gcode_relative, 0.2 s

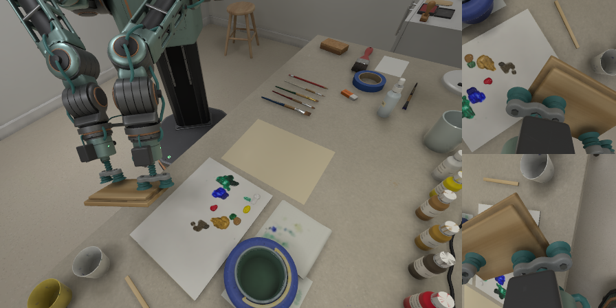R 749 -88 119, 63 9 -77, -34 -86 -38, 40. L 798 27 145, 57 -2 -82, -2 -100 1, 0. Camera 1080 187 564, -63 2 -77, 11 99 -7

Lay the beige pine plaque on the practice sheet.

T1 G91 G1 X-3.9 Y-0.2 Z3.9
